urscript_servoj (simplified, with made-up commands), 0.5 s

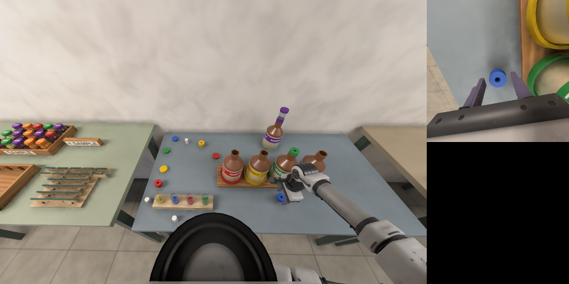R joints 105 91 -113 115 -99 69 -82, 511 -327 785, 0 0 -100, 100 5 0, 54. Torso joints 671. Base. Head 0 48. Camera 249 0 1461, 67 0 -74, 0 -100 0
servoj([1.8388, 1.5846, -1.9712, 2.0005, -1.7311, 1.1977, -1.4311])
rq_move(129)
set_torso([0.671])
set_base([0.000, 0.000, 0.0000])
set_head([0.0008, 0.8368])

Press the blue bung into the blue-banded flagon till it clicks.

servoj([1.8328, 1.5710, -1.9892, 1.9887, -1.7492, 1.1846, -1.4287])
rq_move(192)
set_base([0.000, 0.000, 0.0002])
set_head([-0.0001, 0.8354])
